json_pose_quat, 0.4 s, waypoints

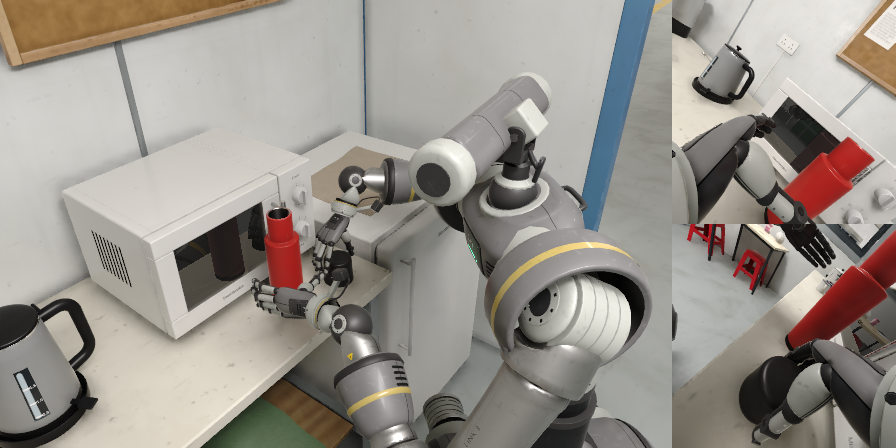R 405 -400 850, -6 7 -100, 73 68 0, 81, tips 13 -11 103, 18 89 104, 3 90 105, -11 90 102, -23 85 87. L 518 -175 985, 5 -99 -15, -100 -5 0, 81, tips 13 26 94, 17 -105 93, 4 -105 95, -11 -106 92, -25 -102 74. Camera 472 700 1648, -5 -85 -53, -100 9 -4
{"right": {"position": [0.405, -0.400, 0.850], "rotation": [0.041, -0.400, -0.916, -0.020], "gripper": 0.081, "thumb": [0.013, -0.011, 0.103], "index": [0.018, 0.089, 0.104], "middle": [0.003, 0.090, 0.105], "ring": [-0.011, 0.090, 0.102], "little": [-0.023, 0.085, 0.087]}, "left": {"position": [0.518, -0.175, 0.985], "rotation": [0.448, 0.551, -0.524, 0.471], "gripper": 0.081, "thumb": [0.013, 0.026, 0.094], "index": [0.017, -0.105, 0.093], "middle": [0.004, -0.105, 0.095], "ring": [-0.011, -0.106, 0.092], "little": [-0.025, -0.102, 0.074]}}

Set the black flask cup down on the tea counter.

{"right": {"position": [0.409, -0.404, 0.927], "thumb": [0.013, -0.011, 0.102], "index": [0.018, 0.089, 0.105], "middle": [0.004, 0.090, 0.105], "ring": [-0.011, 0.089, 0.102], "little": [-0.023, 0.088, 0.086]}}
